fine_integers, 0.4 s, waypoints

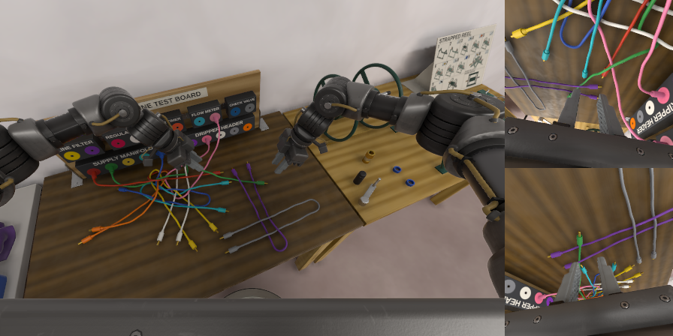R 551 -84 139, -7 41 -91, -98 -17 0, 28. L 555 179 148, 12 -42 -90, 96 26 0, 28. Base. Head 0 54. Camera 123 0 723, 58 0 -81, 0 -100 0
55129,-8411,13924,-21639,18174,4772,2787,55473,17859,14802,16685,21875,-3855,2783,0,0,0,-12,9476

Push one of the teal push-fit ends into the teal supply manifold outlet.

55137,-8424,13914,-21636,18171,4784,2787,56237,13238,8427,18032,20974,-4139,2783,3,0,-2,-15,9475
